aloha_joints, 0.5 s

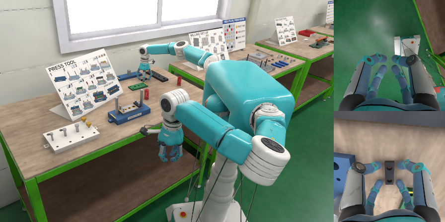R joints 41 85 -59 41 106 -75 -116, 357 -764 12, 0 -1 -100, 17 99 -1, 46, tips 0 -30 123, 29 0 123, 0 29 123, -30 0 123. L joints 88 77 -65 116 -73 95 10, 401 291 215, 1 0 -100, 65 -76 1, 19, tips 0 16 123, 16 0 123, 0 -16 123, -16 0 123. Torso joints 431. Base. Camera 573 925 801, -20 -83 -53, -98 19 7
[1.534, 1.352, -1.143, 2.016, -1.276, 1.659, 0.167, 0.15, 0.000, 0.016, 0.123, 0.016, 0.000, 0.123, 0.000, -0.016, 0.123, -0.016, 0.000, 0.123, 0.722, 1.477, -1.029, 0.723, 1.847, -1.316, -2.029, 0.36, 0.000, -0.030, 0.123, 0.029, 0.000, 0.123, 0.000, 0.029, 0.123, -0.030, 0.000, 0.123, 0.431, 0.000, 0.000, 0.000]

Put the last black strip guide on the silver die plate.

[1.535, 1.350, -1.143, 2.015, -1.276, 1.661, 0.168, 0.14, 0.000, 0.015, 0.123, 0.016, 0.000, 0.123, 0.000, -0.016, 0.123, -0.016, 0.000, 0.123, 0.721, 1.472, -1.030, 0.718, 1.847, -1.314, -2.032, 0.22, 0.000, -0.021, 0.124, 0.021, 0.000, 0.123, 0.000, 0.021, 0.123, -0.021, 0.000, 0.123, 0.431, 0.000, 0.000, -0.001]
